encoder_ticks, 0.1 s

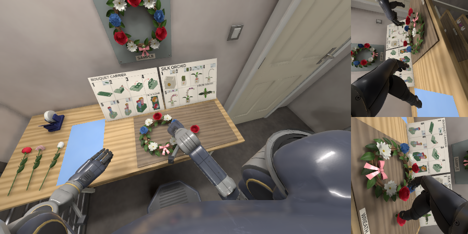R joints -19 -11 -12 122 -23 -73 -17, 385 -115 125, 25 -42 -87, 82 58 -4, 74, tips 15 2 124, 24 91 125, 6 91 125, -10 40 66, -22 39 59. L joints 13 -30 33 124 70 -72 -122, 324 291 134, 64 24 -73, -44 89 -9, 96, tips 15 12 123, 21 -106 124, 4 -106 125, -13 -107 122, -28 -104 102. Torso joints 708. Base. Head -15 55. Camera 101 -18 708, 55 -15 -82, -26 -97 0
1831,1928,1917,3440,1790,1218,1854,74,15,2,124,24,91,125,6,91,125,-10,40,66,-22,39,59,2197,1702,2422,3457,2841,1225,654,96,15,12,123,21,-106,124,4,-106,125,-13,-107,122,-28,-104,102,708,0,0,2048,1877,2674

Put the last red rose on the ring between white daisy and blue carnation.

1877,1895,1997,3449,1862,1294,1744,74,15,3,124,24,91,125,6,91,125,-10,40,66,-21,39,59,2197,1702,2422,3457,2840,1225,655,96,15,12,123,21,-106,124,4,-106,125,-13,-107,122,-28,-104,102,708,0,0,2048,1877,2673
